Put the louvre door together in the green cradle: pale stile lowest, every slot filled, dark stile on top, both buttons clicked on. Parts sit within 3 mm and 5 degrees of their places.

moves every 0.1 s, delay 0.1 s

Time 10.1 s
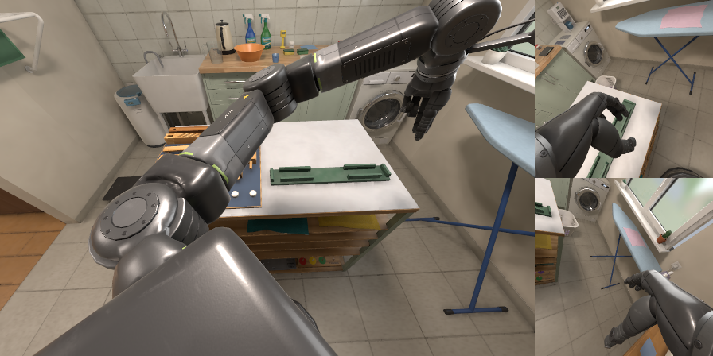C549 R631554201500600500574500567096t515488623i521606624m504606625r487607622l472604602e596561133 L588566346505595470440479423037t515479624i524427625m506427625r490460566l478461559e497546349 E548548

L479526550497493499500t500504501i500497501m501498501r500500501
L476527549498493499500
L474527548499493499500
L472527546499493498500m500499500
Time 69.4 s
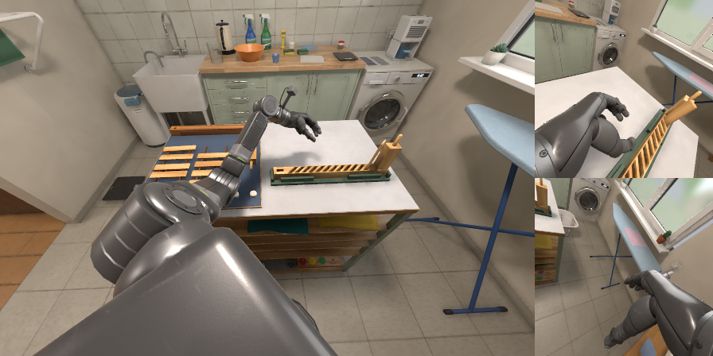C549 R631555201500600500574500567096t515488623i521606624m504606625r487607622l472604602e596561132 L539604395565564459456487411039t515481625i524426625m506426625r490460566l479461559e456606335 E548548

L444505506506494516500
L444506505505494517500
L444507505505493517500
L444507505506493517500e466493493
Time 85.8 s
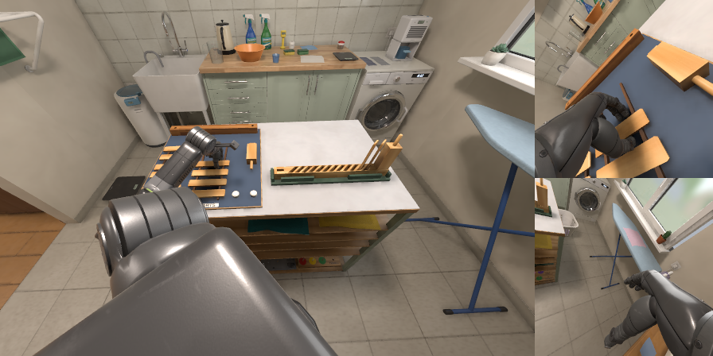C549 R631554201500600500574500567096t515488623i521606624m504606625r487607622l472604602e597561133 L444634391490599501504501400038t515480624i524427625m506426625r490460566l479461559e409605301 E548548

Lt500496500i500504500m500505500
hold
Li500505500m500505500
Lt500497500i500504500m500505500
Lt500502500i500505500m500505500
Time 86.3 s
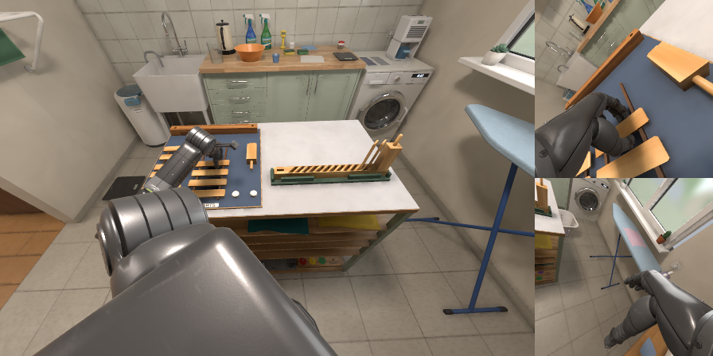C549 R631554201500600500574500567096t515488623i521606624m504606625r487607622l472604602e597561133 L444634391490599501504501400030t515477624i524431625m506432625r490460566l479461559e409605301 E548548

Lt500501500i500501500m500501500
Lt501491498i499503499m500503498r500500499l500500499
Lt502480495i499505498m500505497r500500497l500500498
Lt502476493i499510497m500509496l501500497
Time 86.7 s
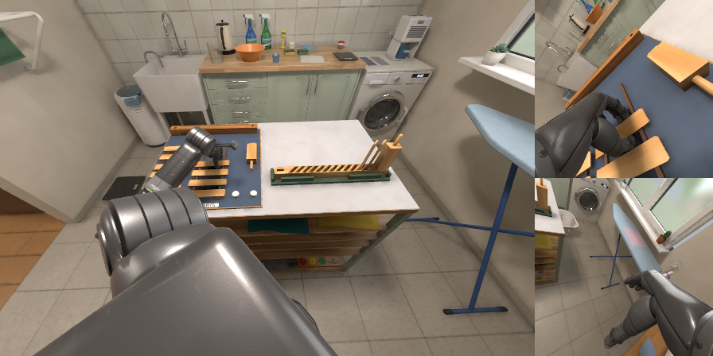C549 R631554201500600500574500567096t515488623i521606624m504606625r487607622l472604602e597561133 L444634391490599501504501400028t515476624i523433625m506433625r490460565l479461558e409605301 E548548

Lt502479494r500500497
L502494501i499512497m500511497r500500497l501499497
L503485501500501499500r500500497
L512474501498503495500m499511496r500500497l500500498
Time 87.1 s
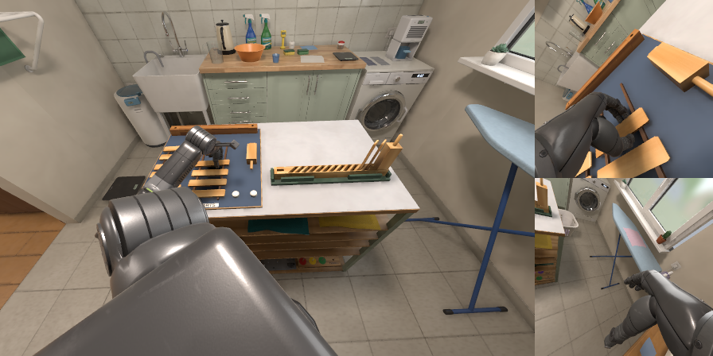C549 R631554201500600500574500567096t515488623i521606624m504606625r487607622l472604602e597561133 L445631391490599501503502400027t515475624i524433625m507433625r491460561l479460555e409604302 E548548

L525467500496505489500t502479494r500500497l500500498
L539464501494506484500
L546467501493507482500
L550471502493508482500m500510496r499499498l500499499
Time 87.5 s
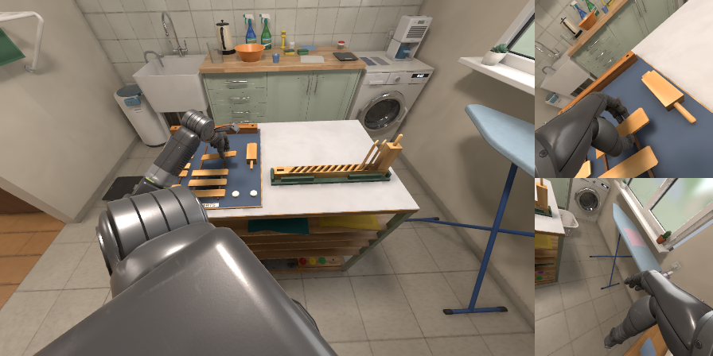C549 R631554201500600500574500567096t515488623i521606624m504606625r487607622l472604602e597561133 L458618390509599494495495400027t515475624i524433625m506434625r491460558l479460553e412602311 E548548

L552474502493508482500e514493527
L553477502493507482500
L553480502493507482500r500499499l500499499
L554482502493507482500
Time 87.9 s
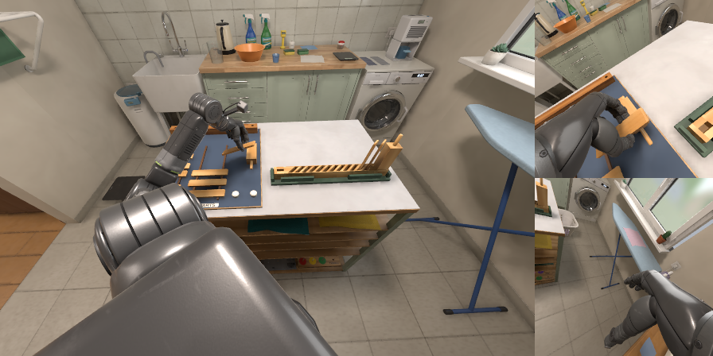C549 R631554201500600500574500567096t515488623i521606624m504606625r487607622l472604602e597561133 L480609390531593483483488402027t515475624i524433625m506434625r490459557l478459552e418600321 E548548

L555483502493508482500
L556485501493508482500r500498499
L557487501494507481500
L557489500493507481500
